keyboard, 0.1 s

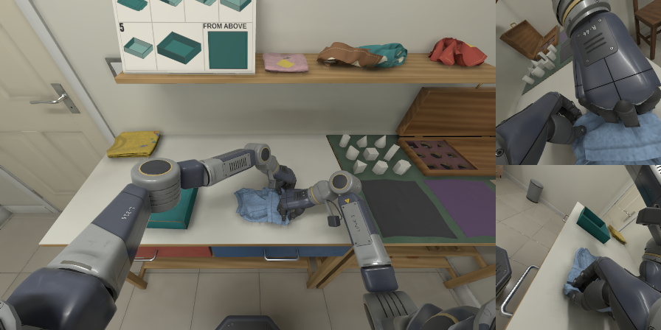R 135 620 345, -10 99 1, -98 -11 17, 0, tips 15 36 126, 23 53 126, 4 50 127, -13 48 123, -27 49 109. L 135 620 453, -3 100 0, -98 -3 -21, 3, tips 16 -39 125, 21 -60 125, 4 -54 128, -13 -49 122, -27 -51 109. Base. Head 0 46. Camera 1446, 0 72 70, 100 0 0

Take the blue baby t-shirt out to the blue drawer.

R> x1 thumb -1 -12 4 index 0 9 2 middle -1 8 2 ring 0 6 0 little 0 5 0 L> x3 thumb -1 11 3 index 0 -5 1 middle 0 -8 1 ring 0 -4 0 little 0 -3 0
